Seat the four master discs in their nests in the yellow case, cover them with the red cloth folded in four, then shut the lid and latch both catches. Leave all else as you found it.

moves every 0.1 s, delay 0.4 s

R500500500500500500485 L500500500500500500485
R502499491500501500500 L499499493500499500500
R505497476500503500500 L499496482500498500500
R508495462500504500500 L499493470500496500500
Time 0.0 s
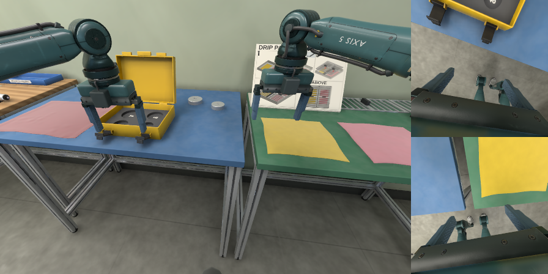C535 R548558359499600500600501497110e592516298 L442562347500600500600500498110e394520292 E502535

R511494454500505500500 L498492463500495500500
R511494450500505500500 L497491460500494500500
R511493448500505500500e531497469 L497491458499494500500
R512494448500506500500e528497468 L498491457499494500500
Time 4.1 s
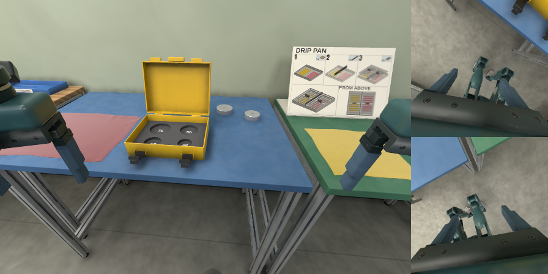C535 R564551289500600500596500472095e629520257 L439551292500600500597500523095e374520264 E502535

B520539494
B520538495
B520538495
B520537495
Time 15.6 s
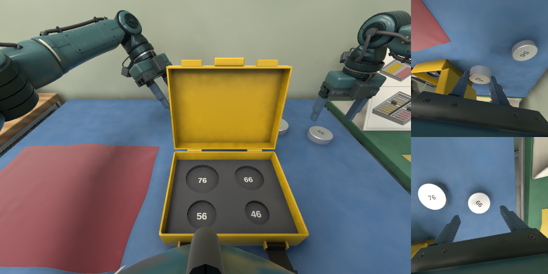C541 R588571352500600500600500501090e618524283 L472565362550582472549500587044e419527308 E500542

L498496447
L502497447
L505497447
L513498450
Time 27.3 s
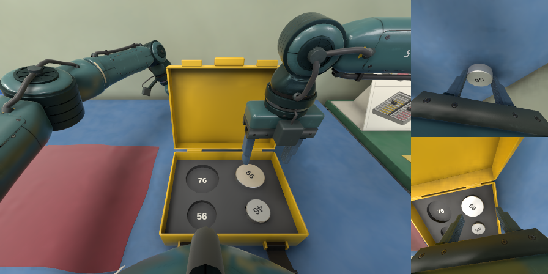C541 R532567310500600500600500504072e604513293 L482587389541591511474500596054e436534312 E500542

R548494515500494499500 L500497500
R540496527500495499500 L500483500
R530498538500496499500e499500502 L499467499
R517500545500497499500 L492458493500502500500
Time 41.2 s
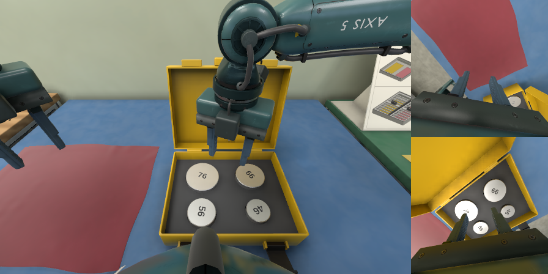C541 R511564308500600500591500459048e585504299 L431552298500600500564500577045e372521260 E500542

R520495499500518500500 L494503508501482501500
R521495499499518499500 L494504508500482501500
R520495500499518499500 L494504507500482500500
R520495500500519500500 L494503507500484500500
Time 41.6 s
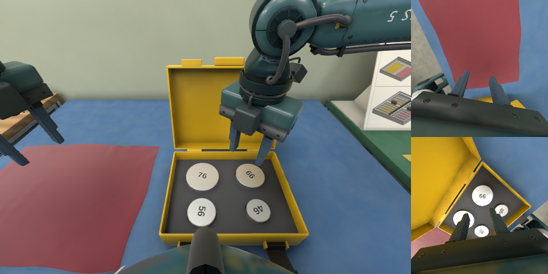C541 R520562308500600500576500435046e594502294 L428553301501600500541500591045e371522259 E500542

R520495499500518500500 L495502505500487500500
R521495499500518500500 L497502504500491500500
R520495500500518500500e514499484 L499501502500495500500
R520495500500518500500
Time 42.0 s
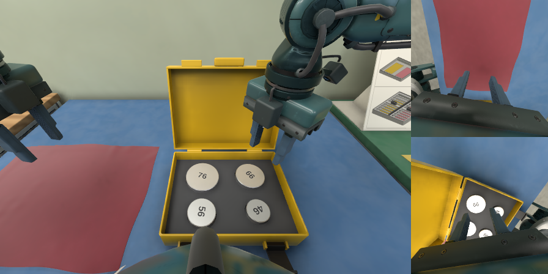C541 R529560308500600500555500416046e601502288 L426555305500600500514500599045e371523259 E500542

R519495499500518500500
R518496499500516500500 L500500500
R514497500500513499500
R509498500500509499500
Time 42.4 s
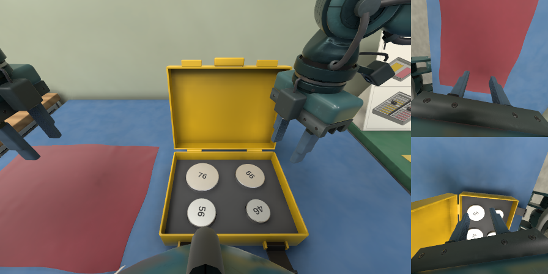C541 R538557308500600500529500404046e608502282 L425555306500600500502500600045e371523259 E500542

R505499500500505500500
hold
hold
hold
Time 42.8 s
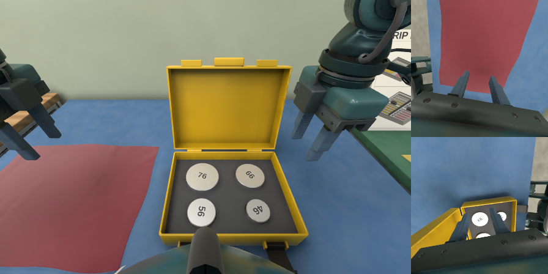C541 R545556308500600500507500400046e614504276 L425555306500600500502500600045e371523259 E500542

B498501500
B495504500
B491509500
B487515500
B483520499
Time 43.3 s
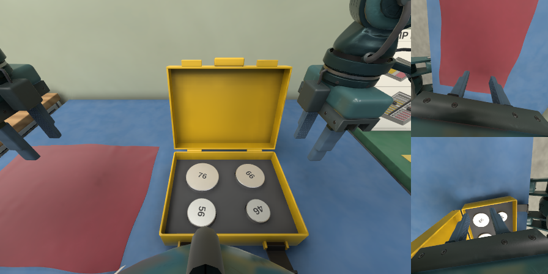C541 R546556307500600500504500400046e615504275 L425555306500600500503500600045e371523259 E500542

B478524499
B475527500
B472530500
B470533499
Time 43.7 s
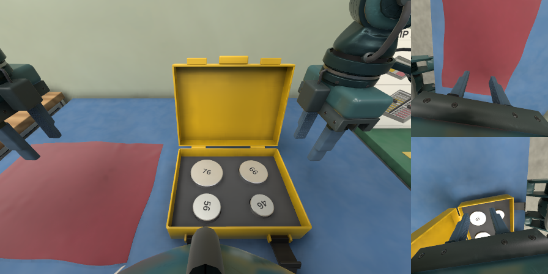C541 R546556307500600500504500400046e615504275 L425555306500600500503500600045e371523259 E500542

B469535499
B468536499
B467536499
B467536499
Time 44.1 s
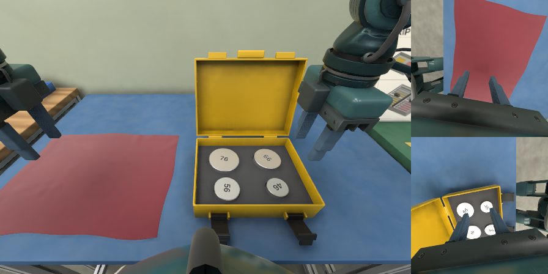C541 R546556307500600500504500400046e615504275 L425555306500600500503500600045e371523259 E500542

B469534500
B470533500
B472530499
B475528499
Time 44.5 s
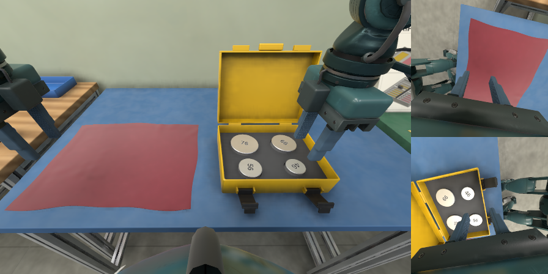C541 R546556307500600500504500400046e615504275 L425555306500600500503500600045e371523259 E500542

B478524500
B482520500
B486515499
B491510499
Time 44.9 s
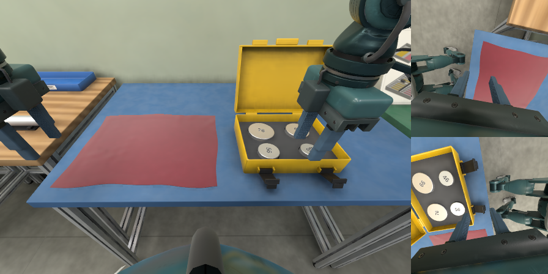C541 R546556308500600500504500400046e615504276 L425555306500600500503500600045e371523259 E500542

B495505500
hold
hold
hold
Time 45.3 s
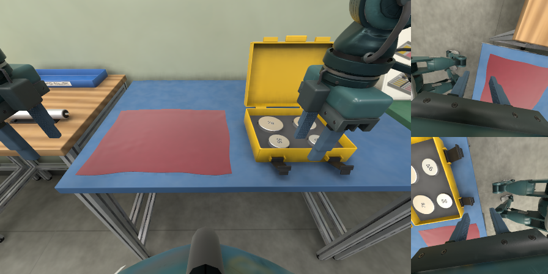C541 R546555308500600500504500400046e615504276 L425555306500600500503500600045e371523259 E500542

hold
hold
R496503507 L500503507
R491507514 L499507514
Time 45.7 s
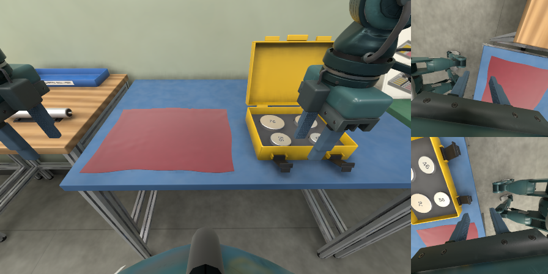C541 R546556307500600500504500400046e615504275 L425555306500600500503500600045e371523259 E500542

R486510520 L498511520
R484511523500501500500 L498512523500499500500
R483513525 L498513525
R482513527 L498513527
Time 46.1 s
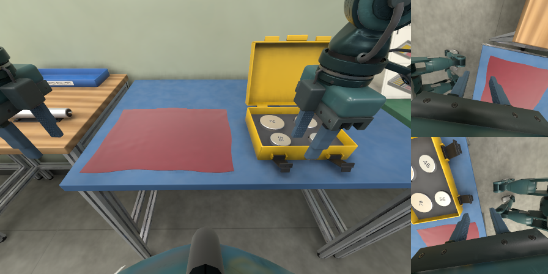C541 R545556310500600500504500400046e614504277 L425556308500600500503500600045e371523260 E500542

R482513527 L498513527
R482513526e478501519 L498513527501499500500
R482513526500501500500e477501518 L498513527
R482513527 L497514528
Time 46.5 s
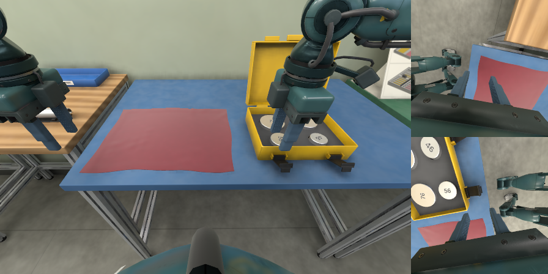C541 R538562320500600499503499400046e606504285 L424562318500600499502501600045e373523265 E500542

R482513527 L498514527
R483513526 L498513527501499500500e510498515
R482513526501501500500 L498513527
R483513526 L498512526
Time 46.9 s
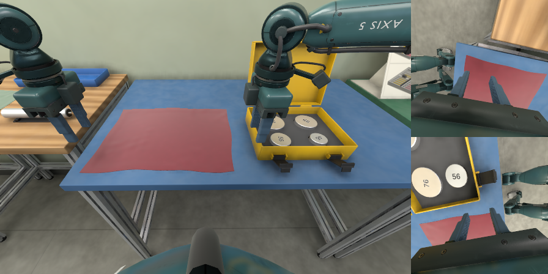C541 R529567332500600499502499400046e596504294 L423567330500600500501500600045e377523271 E500542

R484512524 L498512523
R486510521 L498510520500499501500
R489508516 L499507515
R492506511500501500500 L499505511
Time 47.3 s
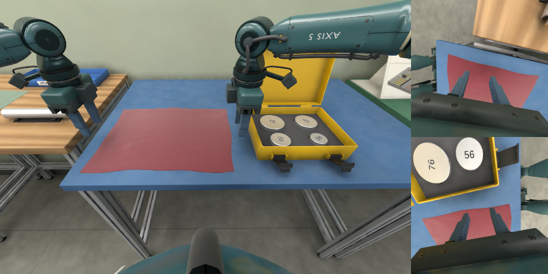C541 R521573343500600500502500400046e585508302 L422573343501600500500500600045e381523278 E500542

R496503506 L499503506
R499501502
hold
hold
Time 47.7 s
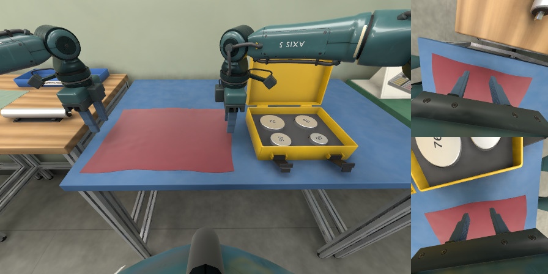C541 R516578352500600500501500400046e576512307 L421577350500600499499501600045e385524284 E500542

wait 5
R500500501
hold
hold
hold
R501510501 L504509500
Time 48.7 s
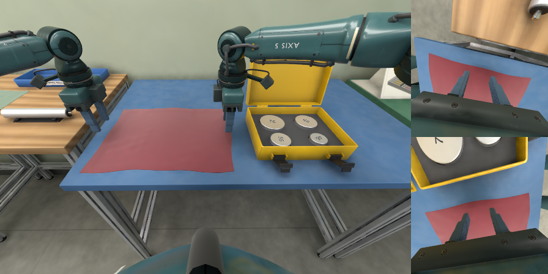C541 R515578353500600500501500400046e575513307 L421578351500600500499500600045e386525285 E500542

R501519501500500501500 L506518499
R501520501 L506520499
R501516501 L503517499
R501513500 L502514500501500499500
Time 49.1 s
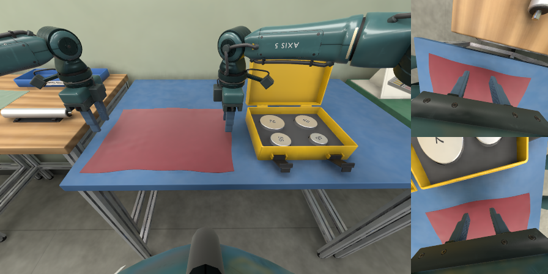C541 R515578353500600500501500400046e575513308 L421578351500600500499500600045e386525285 E500542

R500512500 L501512500
R500507500 L500507500
hold
hold
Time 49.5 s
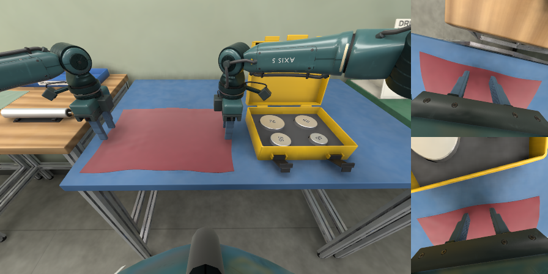C541 R515586353500600500501500400046e575517309 L423586351500600500499500600045e386528286 E500542

R500500500
L500500500
R500501500 L500501500
R500503500 L500503500
R500504500 L500504500
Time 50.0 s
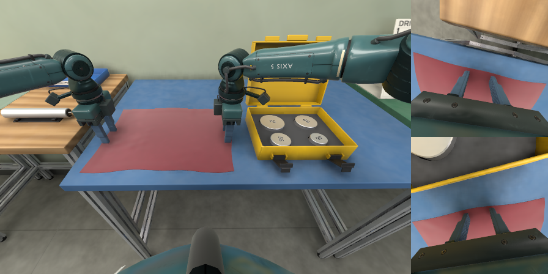C541 R516589353500600500501500400046e575519309 L423589351501600500499500600045e386529286 E500542

R500504500 L500503500
L500504500
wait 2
R500504500500500500490 L500504500499500500490
R500504500500500500490 L500504500500500500490
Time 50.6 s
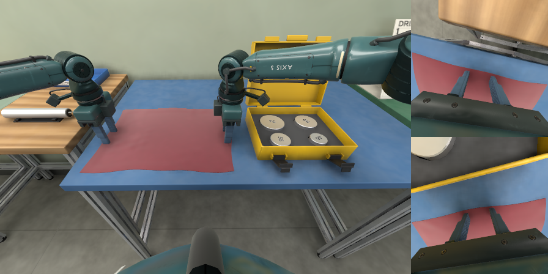C541 R515590354499600500501500400046e575519310 L423590351500600501499499600045e386530286 E500542

R500504500500500500490 L500504500500500500490
R500504501500500500490
R500504501500500500490
R500504501500500500490 L500504501500500500490
R500504501500500499490 L500504501500500500490
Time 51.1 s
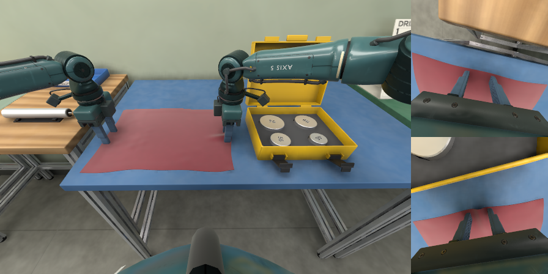C541 R515590353499600500501500400035e575519310 L423590351500600501499499600045e386530287 E500542

R500504501500500499491 L500504501500500500490
R501504500500500500492 L500504500500500500490
L500504500500500500490
R501504501499500500495 L499504501500500500491
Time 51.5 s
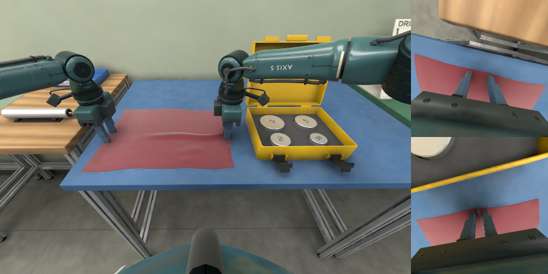C541 R515590354499600500501500400016e575519310 L423590351500600500499500600032e386530287 E500542

L499503501500500500491
R500504501
L500504500499500500495
hold
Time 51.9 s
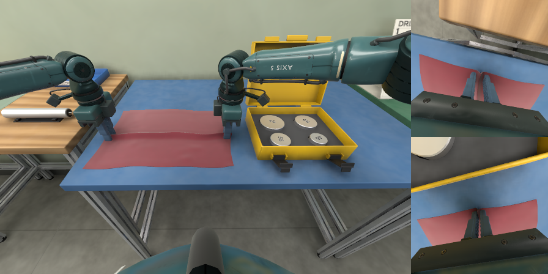C541 R515590353499600500501500400003e575519310 L423590351500600501499499600013e386530287 E500542

hold
hold
hold
R500499499 L500499499
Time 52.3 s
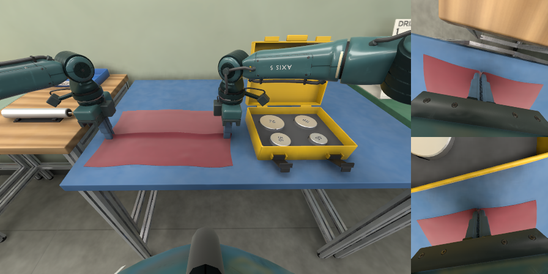C541 R515590353500600500501500400002e575519310 L423590351500600500499500600002e386530287 E500542

R501494497 L500494497500500500500
R501489495 L500489495
R500485493 L499485493
R500485491 L499485491
R500485488 L500485488
R501485486 L500485486
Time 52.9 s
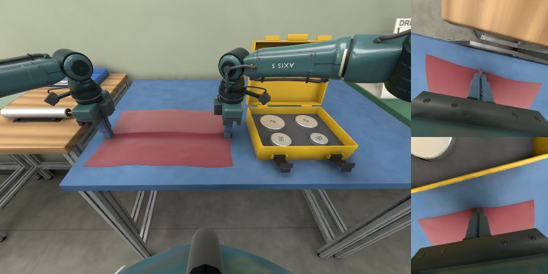C541 R516588352500600500501500400002e576518309 L423588350500600500499500600002e385529286 E500542

R501485485 L500485485
R501485485 L500485485
R501485485 L499486485
R501486485 L499486485
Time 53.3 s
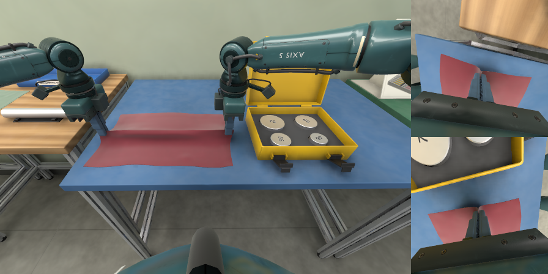C541 R516581348500600500501500400002e578515307 L423581346500600501499499600002e383527283 E500542

R501486485 L499486485
R501485485 L499486485
R501486485500500500500 L499486485
R501486485 L499485485
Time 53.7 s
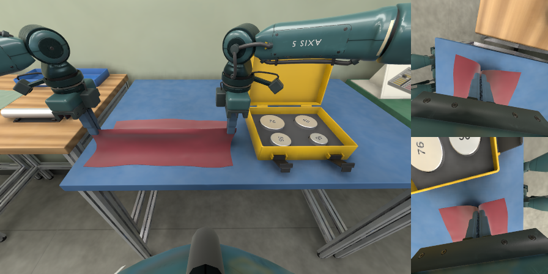C541 R516575341499600500501500400002e581510304 L423575339500600501499499600002e380526278 E500542

R501486485e504488492 L499485485
R502485485 L500486485
R502485485 L499486485
R501485486 L499485485e497494491
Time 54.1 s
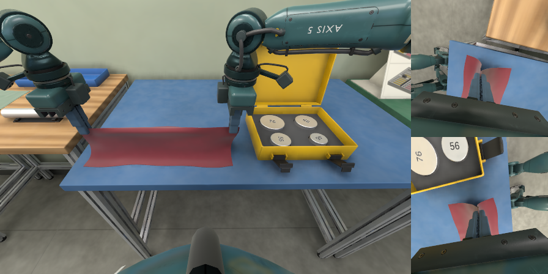C541 R516568334499600500501500400002e584507302 L423568332500600501499499600002e378525274 E500542

R501485487500500499500 L499485485
R502485486 L499484486
R502484487 L499484487
R501484487 L499483488
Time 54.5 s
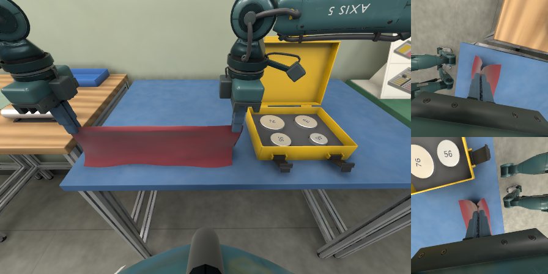C541 R517562328499600500501500400002e586502298 L423562326501600501499499600002e376524270 E500542

R501484488 L499483489
R501484489 L499484489
R502486491 L499486490
R502488492 L499488491
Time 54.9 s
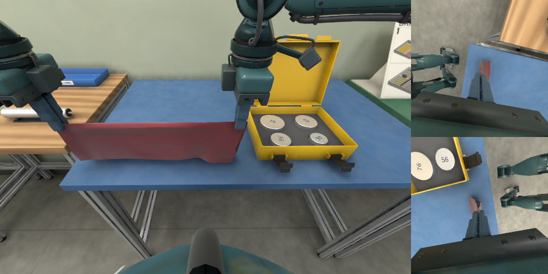C541 R517555322499600500501500400002e588499295 L423555320501600501499499600002e375521267 E500542

R501489493 L499489493
R501491494 L499491494
R501494495 L499493496
R501497498
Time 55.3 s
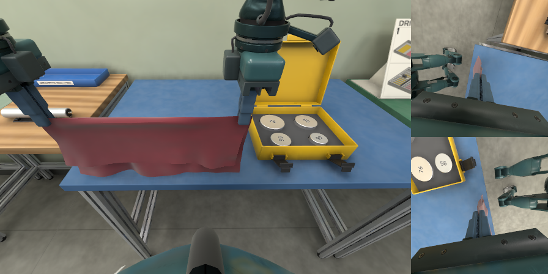C541 R517548317499600500501500400002e589496293 L423548315501600501499499600002e374520265 E500542

R501499500 L499499500
hold
hold
hold
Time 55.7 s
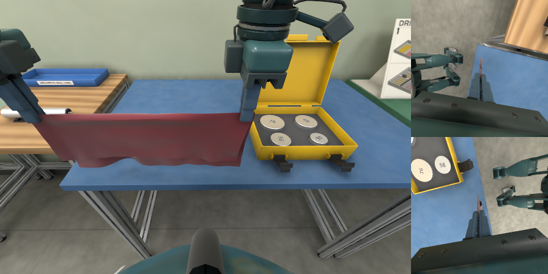C541 R517545315500600500501500400002e589494291 L423545312501600501499499600002e374519264 E500542

hold
R501504504 L499504504
R501507508 L498507508499500500500
R501510512 L498510512
